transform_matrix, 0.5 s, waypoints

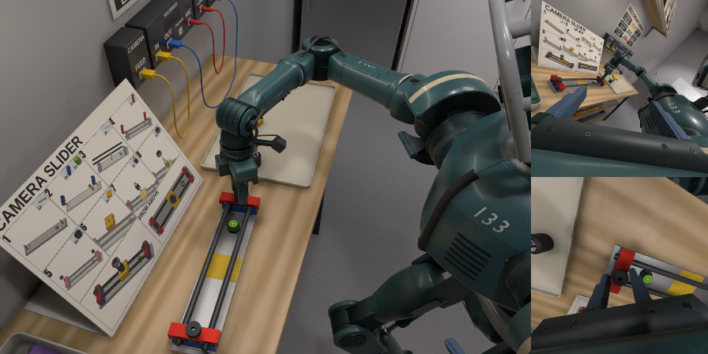R 437 -273 65, 1 0 -100, -21 98 0, 34. L 308 243 307, 19 -97 -13, -88 -22 42, 110. Base. Camera 482 395 792, -11 -69 -71, -99 15 0
right matrix: -0.977 -0.213 0.006 0.437 -0.213 0.977 -0.002 -0.273 -0.006 -0.003 -1.000 0.065; gripper: 0.034
left matrix: 0.438 -0.880 0.185 0.308 -0.033 -0.222 -0.974 0.243 0.898 0.420 -0.126 0.307; gripper: 0.110
base: 0.000 0.000 0.000

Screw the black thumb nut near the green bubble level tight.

right matrix: -0.974 -0.225 0.007 0.437 -0.225 0.974 -0.002 -0.273 -0.007 -0.004 -1.000 0.065; gripper: 0.000
left matrix: 0.438 -0.880 0.186 0.307 -0.033 -0.222 -0.974 0.243 0.899 0.420 -0.126 0.307
